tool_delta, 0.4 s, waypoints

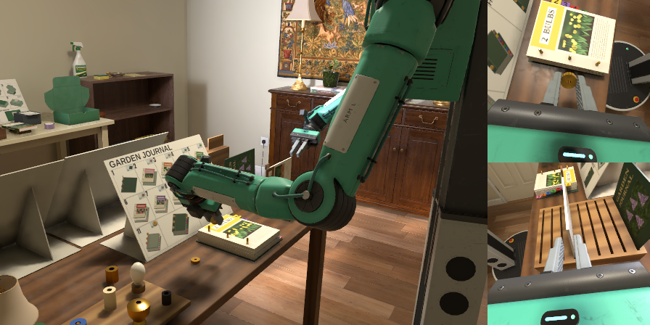R 215 444 1624, -47 47 -74, -85 0 53, 17. L -66 487 1084, 31 78 54, 87 1 -50, 24. Base. Camera 612, 1 29 96, 100 -3 0

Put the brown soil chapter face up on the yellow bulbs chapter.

R501500558 L500500500500500500477 B500500500
